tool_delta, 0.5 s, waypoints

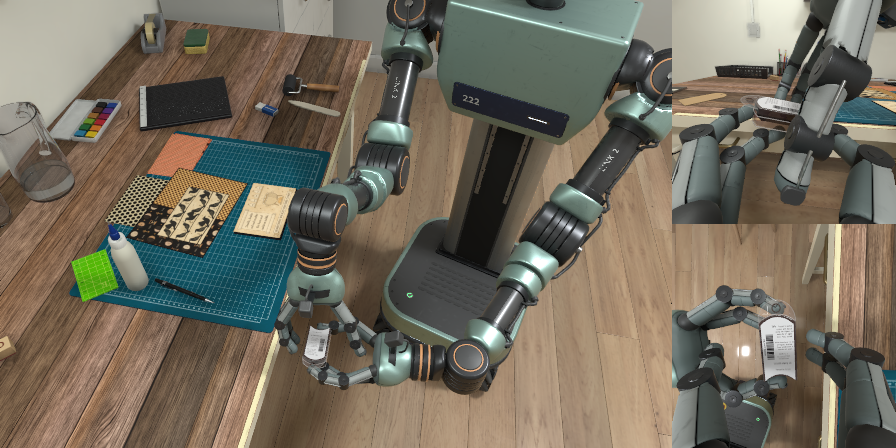R -36 771 421, -5 92 -38, -99 0 13, 93, tips 0 -77 145, 12 33 147, -12 32 147. L -23 786 413, -99 3 13, 13 2 99, 50, tips 0 45 145, 12 -39 148, -12 -5 144. Camera 833, 0 75 66, 100 0 0

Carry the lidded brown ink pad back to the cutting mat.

R500496500500500500485t500514501i500498500m500498500 L500500500500500500485t500488499i500520497m500500500
